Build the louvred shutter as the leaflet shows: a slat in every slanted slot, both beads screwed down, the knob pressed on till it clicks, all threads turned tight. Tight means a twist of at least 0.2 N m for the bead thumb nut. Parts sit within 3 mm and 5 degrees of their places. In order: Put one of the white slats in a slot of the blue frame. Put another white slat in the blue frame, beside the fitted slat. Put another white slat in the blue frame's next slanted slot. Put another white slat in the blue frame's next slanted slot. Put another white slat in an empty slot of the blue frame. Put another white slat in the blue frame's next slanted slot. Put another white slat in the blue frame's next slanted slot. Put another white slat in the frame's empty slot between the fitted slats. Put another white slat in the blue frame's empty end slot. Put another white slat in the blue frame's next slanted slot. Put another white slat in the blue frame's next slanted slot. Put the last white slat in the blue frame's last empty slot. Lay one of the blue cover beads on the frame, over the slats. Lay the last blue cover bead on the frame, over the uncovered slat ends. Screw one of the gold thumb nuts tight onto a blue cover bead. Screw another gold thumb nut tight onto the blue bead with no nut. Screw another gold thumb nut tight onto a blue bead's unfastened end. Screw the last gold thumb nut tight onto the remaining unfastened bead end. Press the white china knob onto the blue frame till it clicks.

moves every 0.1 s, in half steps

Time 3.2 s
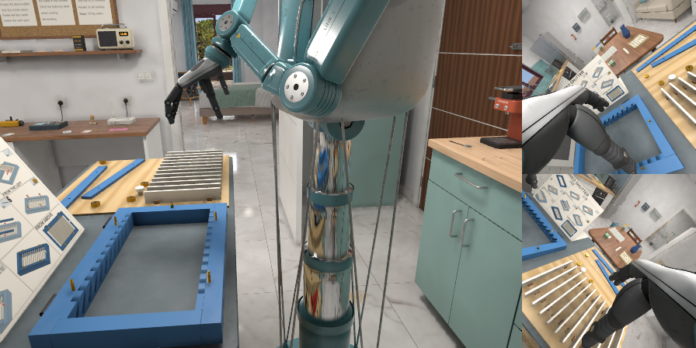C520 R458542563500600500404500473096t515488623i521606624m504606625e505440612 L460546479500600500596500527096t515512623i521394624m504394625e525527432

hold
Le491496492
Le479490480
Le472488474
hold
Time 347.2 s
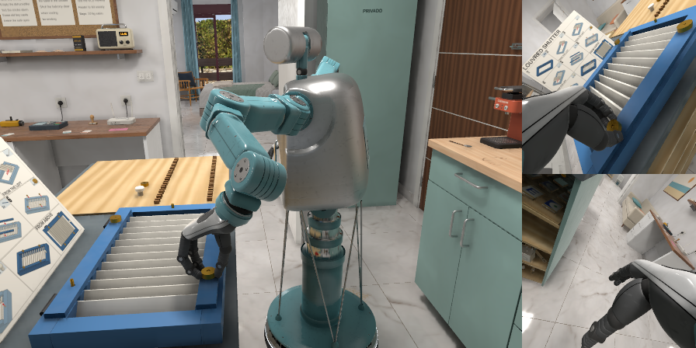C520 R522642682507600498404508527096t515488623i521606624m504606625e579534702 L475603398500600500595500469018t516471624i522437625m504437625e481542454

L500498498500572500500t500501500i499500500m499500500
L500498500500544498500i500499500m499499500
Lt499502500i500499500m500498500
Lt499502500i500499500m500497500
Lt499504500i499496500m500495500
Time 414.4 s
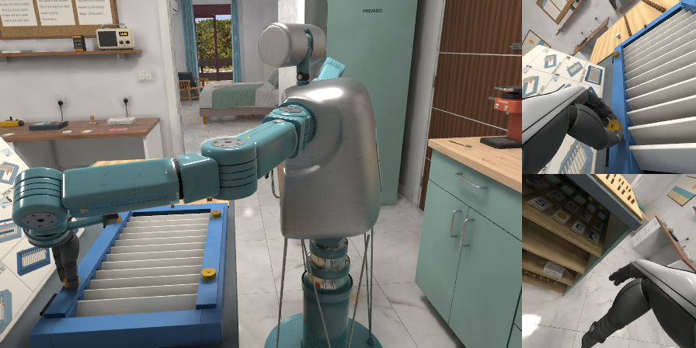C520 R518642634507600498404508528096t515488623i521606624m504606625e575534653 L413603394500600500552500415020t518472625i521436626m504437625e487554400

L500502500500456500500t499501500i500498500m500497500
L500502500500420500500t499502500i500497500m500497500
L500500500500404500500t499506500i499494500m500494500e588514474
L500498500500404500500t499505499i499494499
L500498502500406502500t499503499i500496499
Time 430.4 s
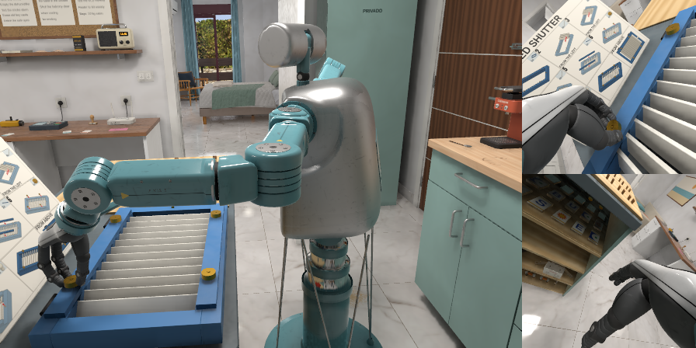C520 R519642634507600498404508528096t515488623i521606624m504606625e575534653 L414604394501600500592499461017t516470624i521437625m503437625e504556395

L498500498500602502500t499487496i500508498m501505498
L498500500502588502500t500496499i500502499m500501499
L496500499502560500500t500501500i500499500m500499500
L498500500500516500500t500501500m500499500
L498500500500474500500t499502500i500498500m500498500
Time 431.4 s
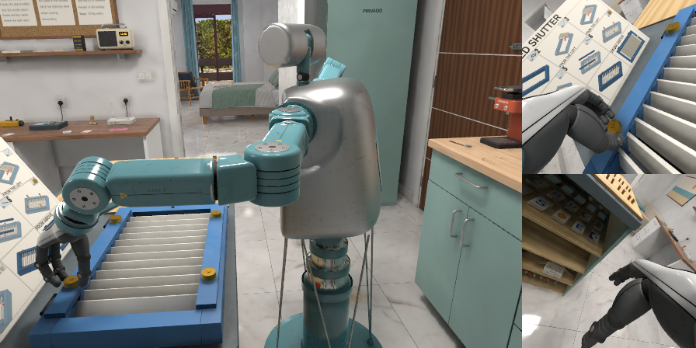C520 R519642634507600498404508528096t515488623i521606624m504606625e575534653 L413604394501600499597499477033t516477624i521428625m504430625e507555394

L500500502502412502500
L500498500500412502500t499500500e506494499
L500498500500406500500
L498500500500400500500t500498500i500501500m500501500
L498500500500392500500t500494500i500504500m500505500
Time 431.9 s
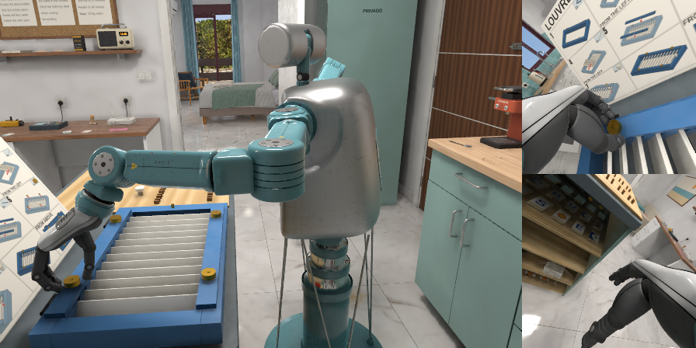C520 R519642634507600498404508528096t515488623i521606624m504606625e575534653 L413604394501600500582499557032t515477624i521429625m504430625e506553394

L498500500500390500500
L500500500498404500500t500495500i500504500m500505500
L500500500498428500500t500495500i500504500m500505500
L500500498498476500500t500500499i500504500m500505500
L500502498500524498500i500504500m500502500
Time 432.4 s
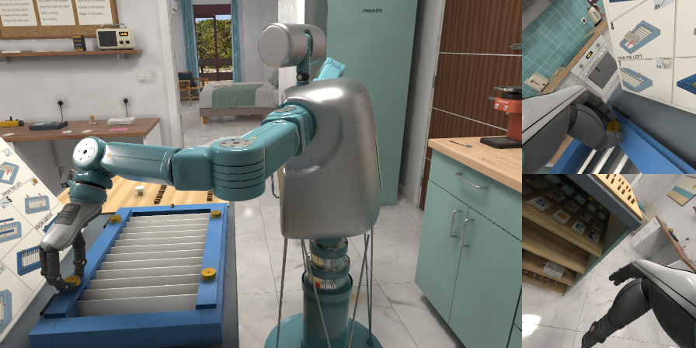C520 R518642634508600498404508528096t515488623i521606624m504606625e575534653 L413603394499600500528500596021t515472625i521435625m504437625e491554398

L502502498500568498500t500501500i500504500m501499500
L502502500500594498500t500497500i500501500m501501500e573498480
L502500500500606500500t501489498i500505499m500504499
L500500502502606500500t501483495i499510497m500507498
L500500500502600500500t501481494i499513495m500507497e542506494
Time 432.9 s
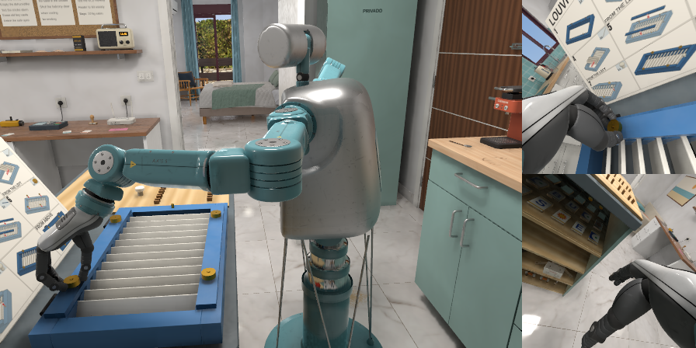C520 R519642634507600498404508528096t515488623i521606624m504606625e575534653 L413604394501600500588499547019t516471624i521436626m504438625e507553394

L500500500502594502500i499513495
L500498500502590502500t501481494i499514495m501508497
L500498500500588500500
L498498500500588500500t500482494
L500500500500594500500
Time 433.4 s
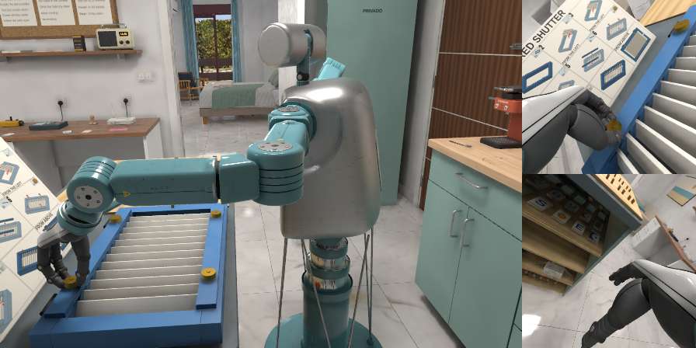C520 R518642634507600498404508528096t515488623i521606624m504606625e575534653 L413604394501600500594499467017t516470624i521436625m504439625e505555394

L500500500500602500500t500483495i500512497m500506498
L500498500500594500500t500492498i500506499m500503499
L500498500500574500500t500501500i499500500m500500499
L500500502500534500500t500501500i499499500m500499500
L500500502500492500500t500502500i499498499m500498500
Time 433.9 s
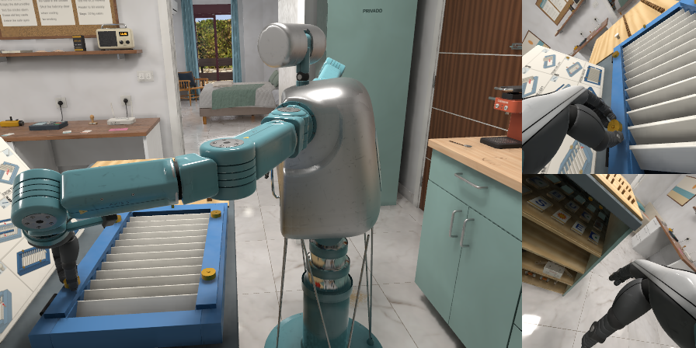C520 R518642634508600498404508528096t515488623i521606624m504606625e575534653 L413604394500600500553500415021t517472624i521435626m504438625e487555400

L500500500498448500500t499501499i500498499m500497500
L500500498498412498500t499503500i500496500m500496500
L502500498500398500500t499505500i500495500m500493500e592504475
L502498500500402502500t499504500i500497500
L500498502500408502500t499502500i500498500
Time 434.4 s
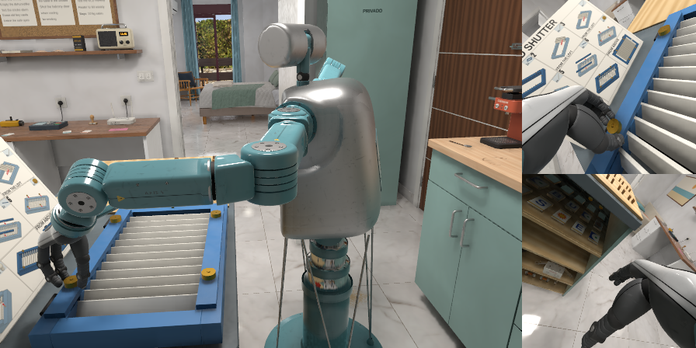C520 R519642634507600498404508528096t515488623i521606624m504606625e575534653 L413604394501600500595499470031t516477624i521430625m504431625e506555394

L500498502500410502500e529496495
L500500502502412502500
L500500500502410502500
L498500500500404500500
L498500500500400500500t500495500i500504500m500505500
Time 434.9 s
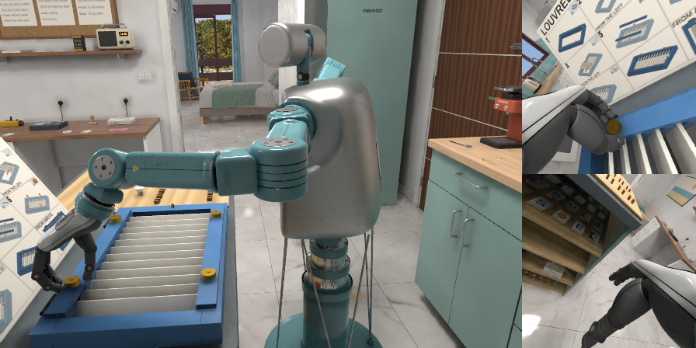C520 R519642634507600498404508528096t515488623i521606624m504606625e575534653 L414604394501600501587499550033t515477624i521429625m504430625e507553394

L498500500498394500500
L498500500498396500500t500495500i500504500m500505500
L498500500498414500500t500496500i500504500m500505500
L500500500500450500500t500501500i500504500m500505500
L502500500500502500500t500501500i500504500m500505500
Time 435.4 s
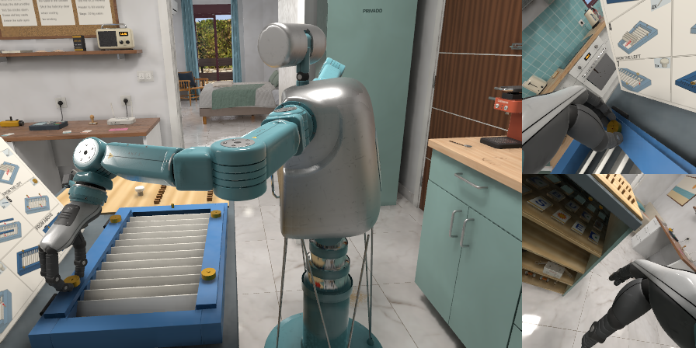C520 R518642634508600498404508528096t515488623i521606624m504606625e575534653 L413603394499600500527500596022t515473624i521435625m504436626e491554398

L502500500500548498500i500505500m501500500
L502500500500582498500t500493499i500503499m501502499e563498480
L500502502500600500500t501485497i500507498m501504498
L500502502500606500500t502479494i500512496m500507497
L502500500502604500500i500513495
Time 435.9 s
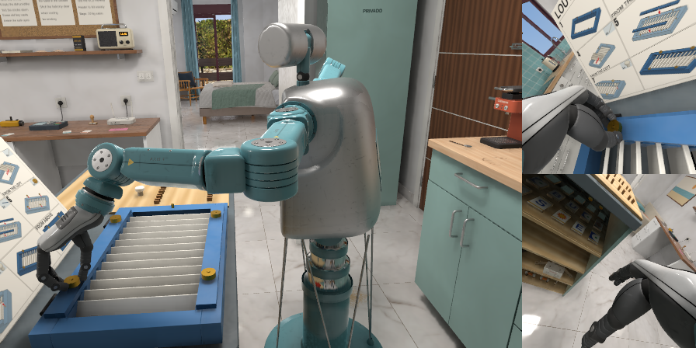C520 R519642634507600498404508528096t515488623i521606624m504606625e575534653 L413604394501600500583500556018t515471624i521436625m504439625e506553394

L500500500502598500500t502481494i499514495m500508497e531504496
L500500500500592502500
L500500500500588502500
L500500500500588500500m500506498
L500500500500590500500
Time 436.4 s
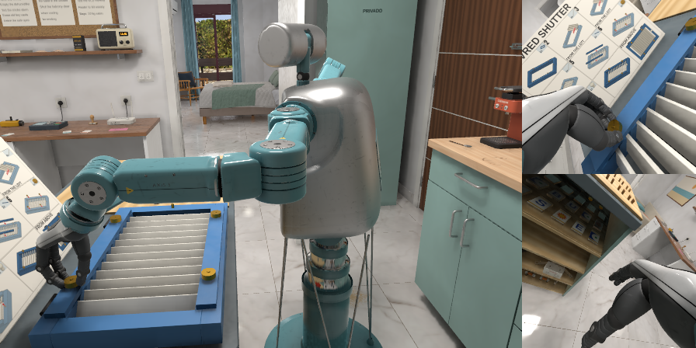C520 R519642634507600498404508528096t515488623i521606624m504606625e575534653 L413604394500600500597500475017t516470624i521437625m504440625e507554394

L500500500500600500500
L500500500500600500500t500488497i500509498m501504499
L500500502500584500500t500497499i500502499m500501499
L500500502500560500500t500501500i500499500m500499500
L500500500500532500500t499501500m500498500
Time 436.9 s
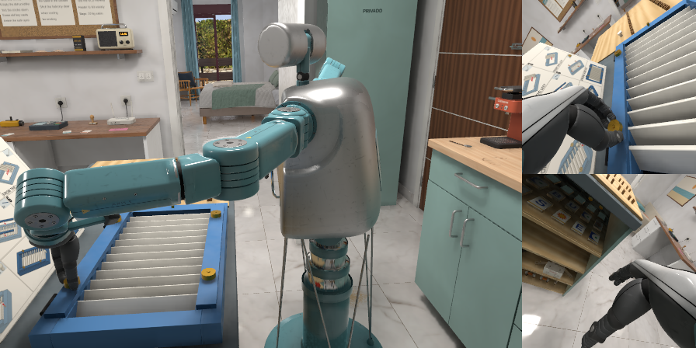C520 R518642634507600498404508528096t515488623i521606624m504606625e575534653 L413604394500600500552500415019t517472624i521435625m504440625e487554400

Lt499502500i500498500m500497500
Lt499502500i500498500m500497500
Lt499506500i500494500m500491500
Lt499504500
Li500497500
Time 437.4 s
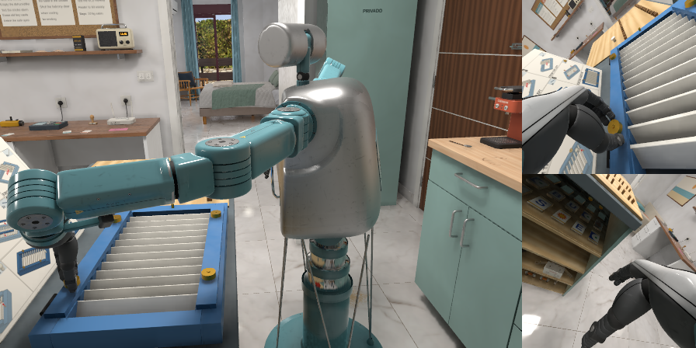C520 R519642634507600498404508528096t515488623i521606624m504606625e575534653 L413603394500600500548500412031t516477624i521430625m504431625e485554400

hold
L500500500500486500500
L502500500500468500500
L502500500500446500500
L502500500500426500500
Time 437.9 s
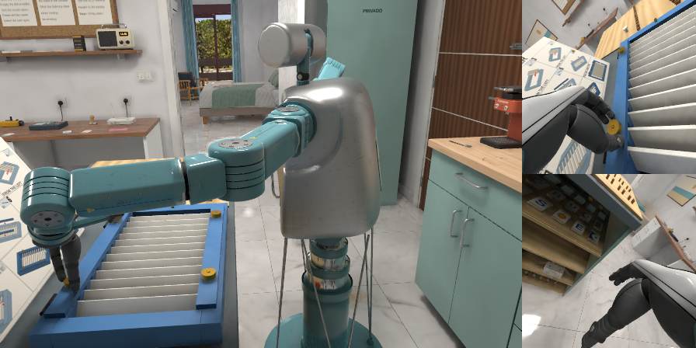C520 R519642634507600498404508528096t515488623i521606624m504606625e575534653 L413604394500600500567500425033t516477624i521429625m504429625e493554397

L500498500500416500500e580506477
L500498500500414502500
L500498502500412502500
L502500500502412500500t500497500i500503500m500502500
L500500500502414500500t500494500i500505500m500505500
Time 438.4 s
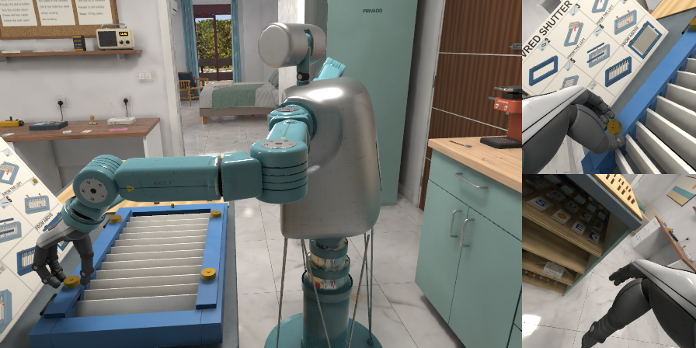C520 R519642634507600498404508528096t515488623i521606624m504606625e575534653 L414604394501600500600499494032t516477624i521429625m504429625e509554394

L498500500500414502500i500505500e500496500
L498498500500422502500t500495500i500506500m500505500
L498498500500440502500t499496500i500506500m500505500
L500500500500482500500t499500500i500501500m500505500
L500500500500528500500m500505500
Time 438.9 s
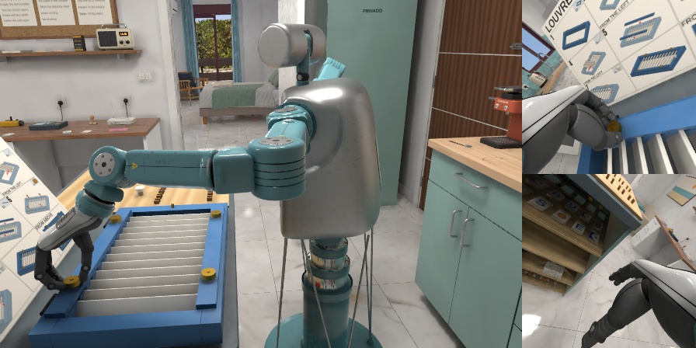C520 R518642634507600498404508528096t515488623i521606624m504606625e575534653 L413603394500600500588500547021t514472625i521435626m504436626e508553394

L500502498500564500500t501495499i500505499m501501500
L500502500500580500500t501488497i500510498m501502499e506506499
L500500500500586500500t501481495i500514496m501504498
L500500498502588500500t500479493i499515495m500506497
L500500498502590500500t500479493i499515495m500506497
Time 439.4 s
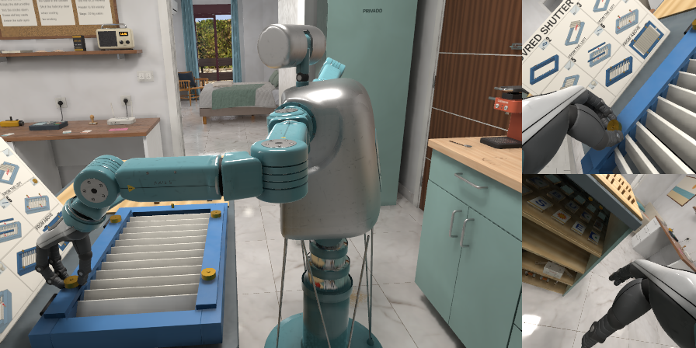C520 R518642634507600498404508528096t515488623i521606624m504606625e575534653 L413604394500600500598500480018t517471625i521436626m504438625e507554394

L500500500500598500500
L500500502500604500500t499484495i500513496m500504498
L499498504500590500500t499494499i500506499m500501500
L502498502500568500500t498501500i500501500m500498501
L500498502500526502500t497502500i500499500m500497501
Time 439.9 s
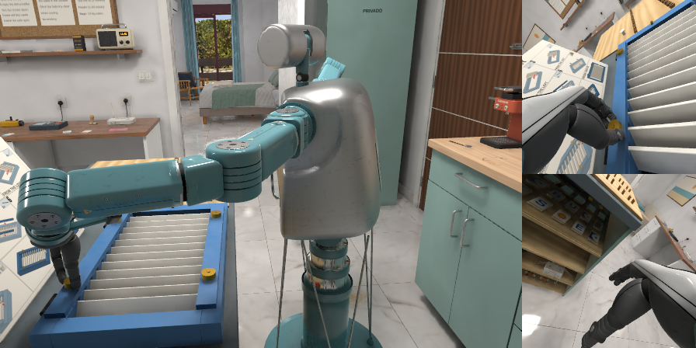C520 R518642634507600498404508528096t515488623i521606624m504606625e575534653 L413603394500600501555501416018t520470624i521435626m503438625e488555399

L498500500498488500500t497502500i500498500m501498500
L498500498498468500500t498502500i500497500m500497500
L498500498500460500500t498504500i500494500m500494500
L498502498500446500500t498506500i500495499m500493500
L500500498500430500500t498504500
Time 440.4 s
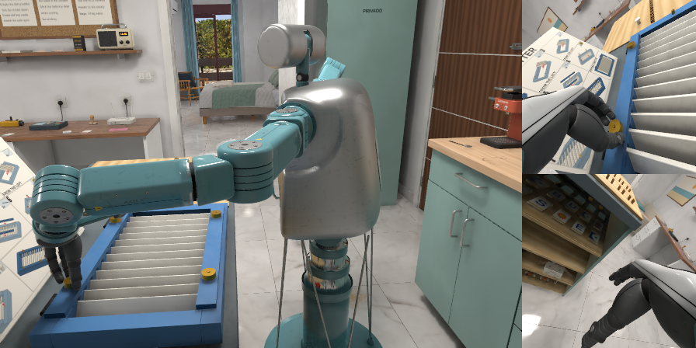C520 R518642634507600498404508528096t515488623i521606624m504606625e575534653 L413604394500600500576500435030t517476625i521430626m504432625e496555396

L500500500500420500500e566500484
L500498500500420500500t499496500i500503500m500502500
L500500500500428502500t499493500i500505500m500505500
L500500500500440502500
L500498502502462502500t499494500i500505500m500505500
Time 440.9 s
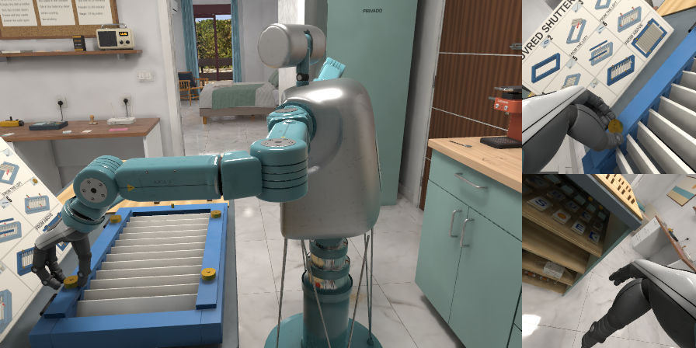C520 R519642634507600498404508528096t515488623i521606624m504606625e575534653 L413604393500600499600500495025t515474625i521433625m504433625e509553394

Lt500500499i500505500m500505500
Li500505500m500505500
Li500501500m500505500
Lm500505500
L500500500m500505500
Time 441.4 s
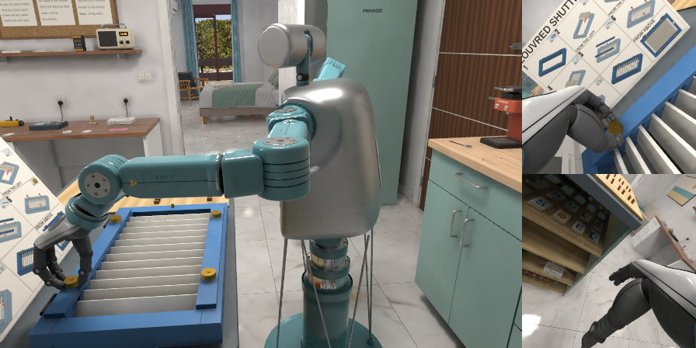C520 R519642634507600498404508528096t515488623i521606624m504606625e575534653 L413603394499600500600501501022t515475624i521436626m504440625e509553394

Lt501497500i500504499m500501500
L500500500500506500500t501486497i500511497m500503498
L500500500500512500500t502475492i499517494m501507496
L500500500500522500500t503471490i499519493m501509496
L500500500500532498500t502476492i499516494m501507497
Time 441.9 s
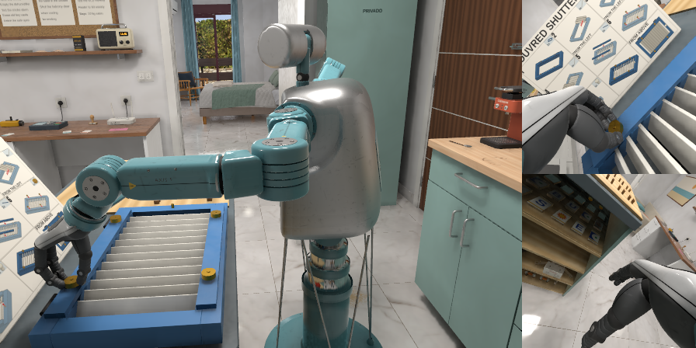C520 R519642634507600498404508528096t515488623i521606624m504606625e575534653 L413603393499600500600501493017t516472624i521438625m504442625e509553394

L500500500500536498500t501472490i499520492m500509496
L500500502500538500500
L500500502500538500500
L500500502500536500500t497469488i499522491
L499500504500534500500t496467485i499525489m502509495
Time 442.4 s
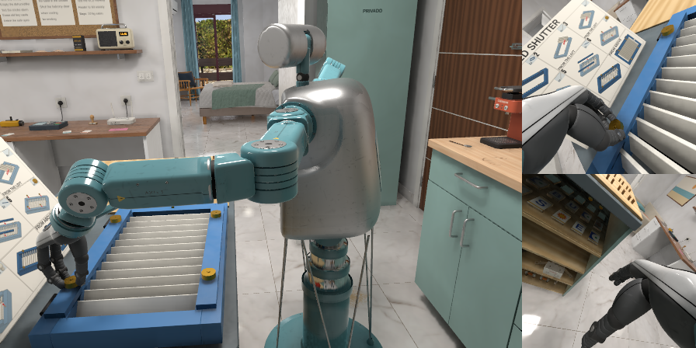C520 R518642634507600498404508528096t515488623i521606624m504606625e575534653 L413604393500600500592500461015t521471624i520437625m503445624e504554395

L499500504500532500500
L499500504500526500500t494467486
L499500504500518500500i491521491
L499500506500512500500t499468486i488517492m501510495
L499498506500510498500t507469487i489519492
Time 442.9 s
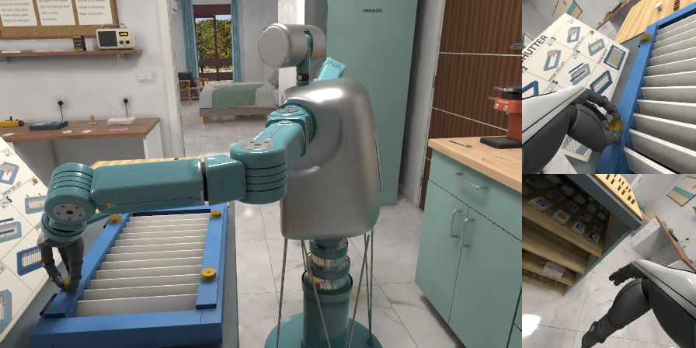C520 R519642634507600498404508528096t515488623i521606624m504606625e575534653 L413604393499600500583501444012t513468623i529438625m503444624e500555395

L499500506500510498500
L499498506500512500500i496527488m501508496
L500498508500518500500
L500500508500524498500
L500500508500528498500
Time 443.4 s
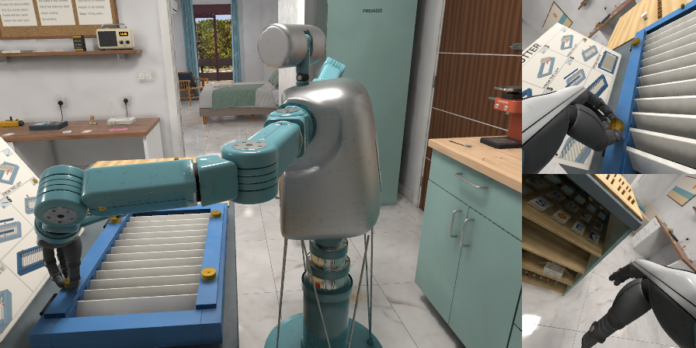C520 R518642634507600498404508528096t515488623i521606624m504606625e575534653 L413604393500600500574501433013t517469624i521436626m504446624e495555397

L500498508500530500500m501504497
L502498509500530500500
L502500509500528498500
L502498502500494500500
Lt499469486i500529487m500502499
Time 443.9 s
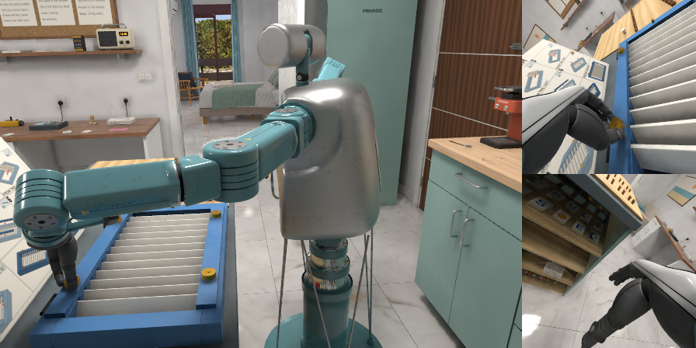C520 R518642634508600498404508528096t515488623i521606624m504606625e575534653 L412604393499600500562501421013t521470624i520436626m504447623e490555398

hold
hold
hold
hold
L502498502500498500500t499479493i500519493m501502499
L503498505500496500500t500495499i500505499m500501500
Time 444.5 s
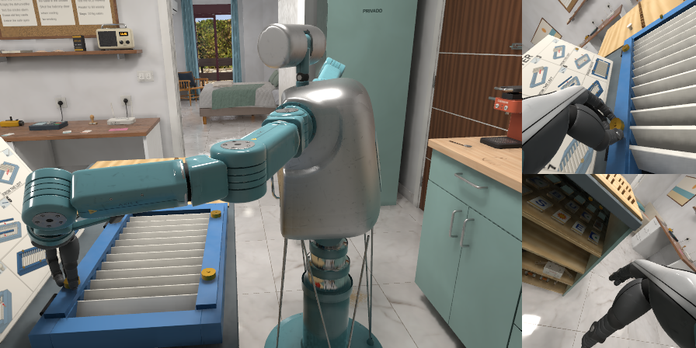C520 R518642634507600498404508528096t515488623i521606624m504606625e575534653 L412603393499600500565501424014t519470624i521436626m503446624e492555398

Lt500501500i500499500m500499500
L505498507500496498500t500501500i499498500m500499500
Lt501501499m500498499
L506500503498496500500t501501499i500497500m500498499
Lt500504500i500494500m500490500
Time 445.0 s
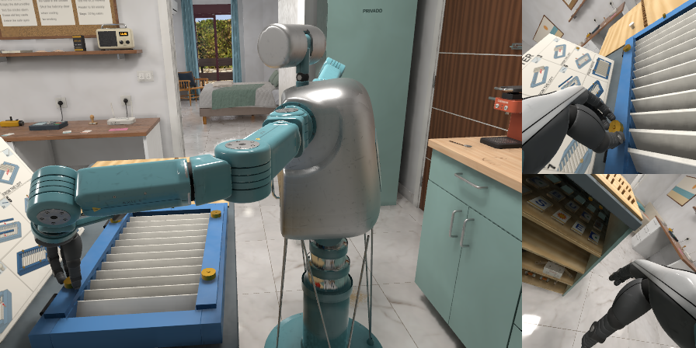C520 R518642634507600498404508528096t515488623i521606624m504606625e575534653 L413603394499600500567501426022t519474624i520433626m503441624e494555397

Lt498506500i501495499m500486500
L502500500t497505501m501485501
Lt497501501i501499500m501493501
Lt498499500m501499501
Lt499498500
hold
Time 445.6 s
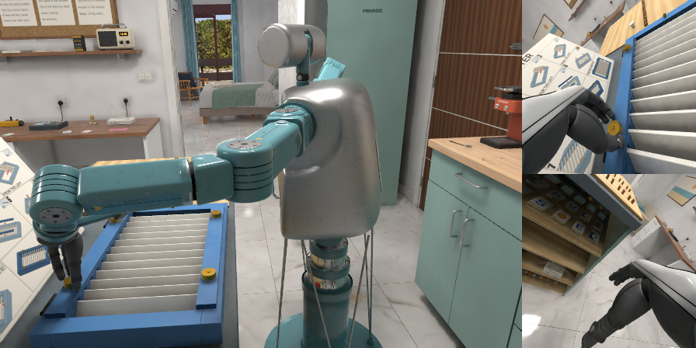C520 R519642634507600498404508528096t515488623i521606624m504606625e575534653 L413603394499600500567501426034t516478624i521429626m504429625e494555397

L500500498m500501500
hold
hold
hold
L500502500502484500500
L498502500502470500500
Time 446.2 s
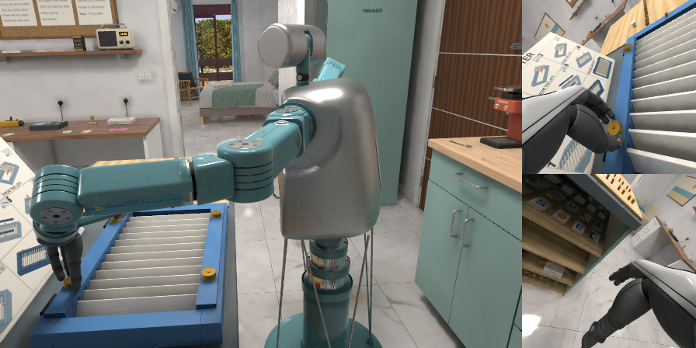C520 R518642634507600498404508528096t515488623i521606624m504606625e575534653 L413603394499600500570501429033t516477624i521429626m504429625e495555397

L498500498500462500500
L498500498500460500500
L498502498500452500500
L500502500500442500500t500497500i500504500m500503500
L500500500500440500500t500495500i500506500m500505500
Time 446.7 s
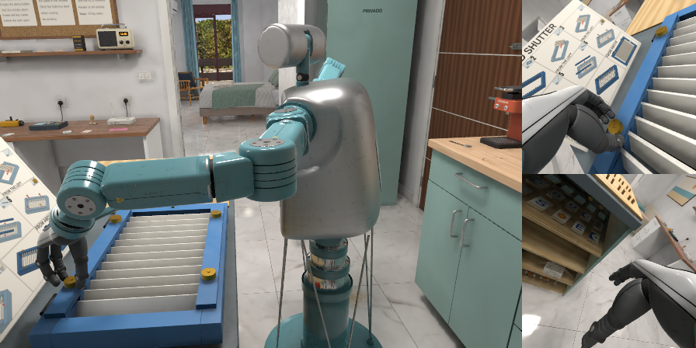C520 R518642634507600498404508528096t515488623i521606624m504606625e575534653 L413604393499600500593500464032t516477624i521430626m504430625e505553394

L500498500502446500500i500506500m500505500
L500498500502466500500t499495500i500506500m500505500
Lt499500500i500506500m500505500
Lt500501500i500502500m500505500
Li500501499m500505500
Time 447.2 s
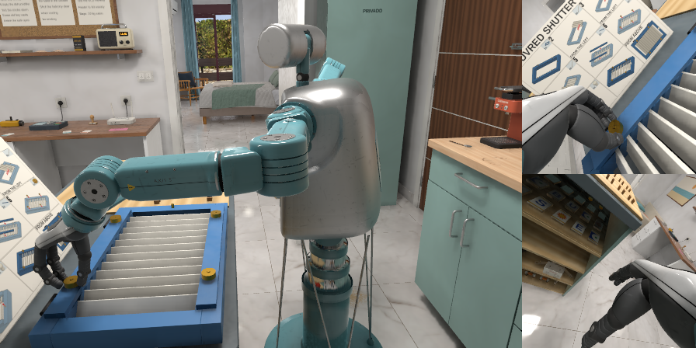C520 R519642634507600498404508528096t515488623i521606624m504606625e575534653 L413603394499600500599501489022t515474625i521436626m504438625e508551394

L500500500500500500500m500505500
Lm500505500
Lt500495499i500504499m500501499
L502500500500502500500t501487497i500508498m500502498
L502500500500508500500t502480494i499513496m500505497
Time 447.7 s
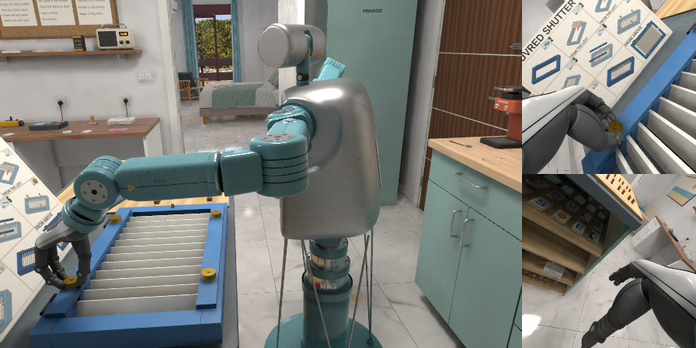C520 R518642634507600498404508528096t515488623i521606624m504606625e575534653 L413604393499600500599501488019t515473624i521436625m504441625e508551394

L500500500500518500500t503474491i499517494m501508496
L500500502500530500500i499518494
L500500502500536500500t501476492m501508497
L500500502500538500500t500474491i499520493
L499498504500538500500t499471489i498522491m500509496
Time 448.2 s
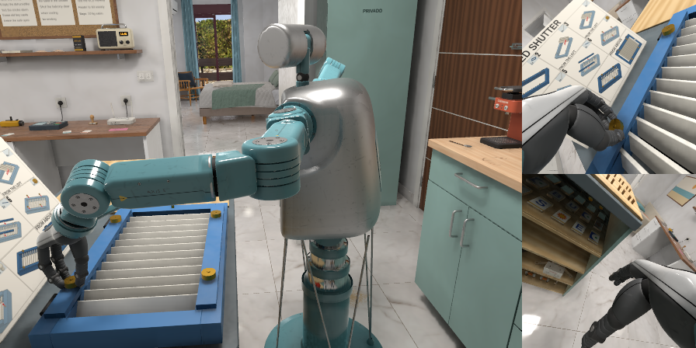C520 R518642634507600498404508528096t515488623i521606624m504606625e575534653 L413604393499600500592501461016t520471624i522437626m504443625e505553394

L499500506500536500500t498468487i498524490
L499500506500534500500t496467485i498525489m501509495
L499498506500536500500
L499498506500530500500t494468486
L498498508500520500500t498468486i488516493
